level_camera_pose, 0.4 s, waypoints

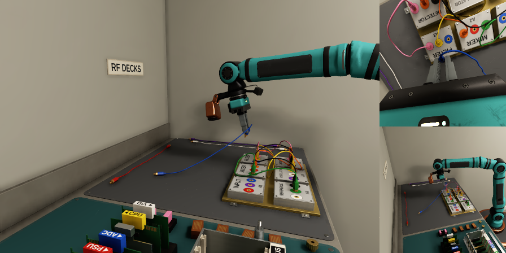R 216 196 918, 23 97 -12, -45 0 -89, 12. Base. Camera 342, 0 19 98, 100 1 0
R554549479523597488455500411012 B500500500

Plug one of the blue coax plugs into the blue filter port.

R560554471548585478459500409000
